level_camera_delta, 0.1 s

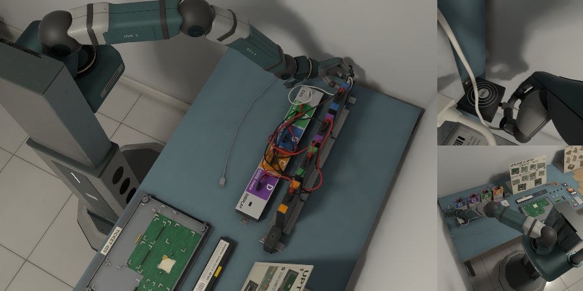R 318 1348 872, 74 45 -50, 58 -5 81, 1, tips 17 35 106, 18 57 108, 7 45 63. Base. Camera 1431, -7 89 45, 100 7 0

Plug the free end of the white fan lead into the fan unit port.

R501500501500500500499t501507497i501492496m500500500 B500500500
